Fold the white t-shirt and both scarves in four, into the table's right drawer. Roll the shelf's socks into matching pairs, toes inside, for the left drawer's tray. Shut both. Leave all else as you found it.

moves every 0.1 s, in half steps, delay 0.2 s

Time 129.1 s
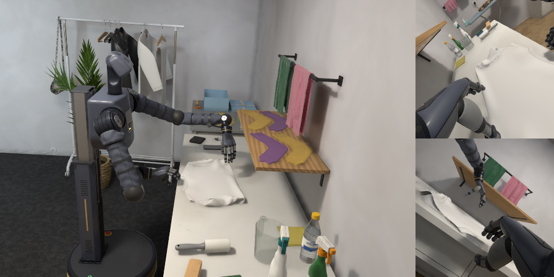C520 R467730692573568508568427507047t515516625i521578626m504578626r487579622l472581610e427703612 L537703722501600500483500599096t515510624i521400626m504395625r487395622l472397603e463665778

R504504504500500502500t500493500i500507500m500507500r500507500l501504500
R504504504t500497500i500503500m501502500r500502500
R504504502t500493500i500507500m501507500r500507500l501505499
R504506502t500496500i500503500m500503500r500503500l500504499
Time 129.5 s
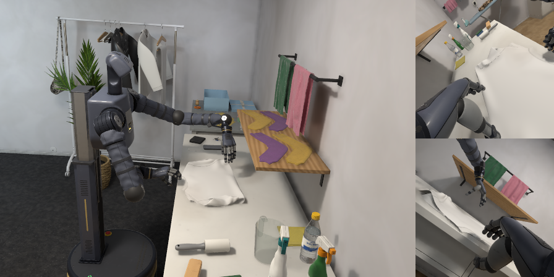C520 R468731692572569508568427507058t515511625i521584626m503584626r487584622l472586610e427703612 L537703722501600500483500599096t515510624i521400626m504395625r487395622l472397603e463665778

R504506502498500502500t500493500i500506500m500507500r500507500l500505499
R504506502
R508506503t500494499i500506499m500506499r500506500l500505498e507484469
R512508503t500495499i500505499m500505499r500505500l500505498
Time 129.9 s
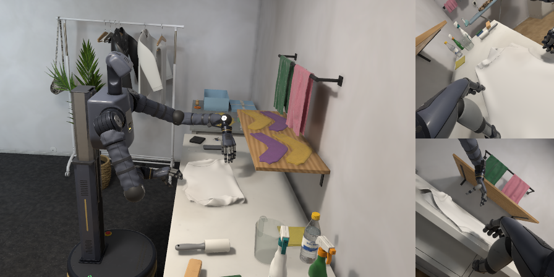C520 R469731692572569507569428507070t515504625i521589626m504590626r487590622l473591608e428703612 L537703722501600500483500599096t515510624i521400626m504395625r487395622l472397603e463665778

R514510503t500495500i500505500m500505500r500505500l499505498
R514510503i500503500m500503500
R514510503t500495500i500504500m500504500r500504500l500503498
R512510503i500504500m500504500l500503498
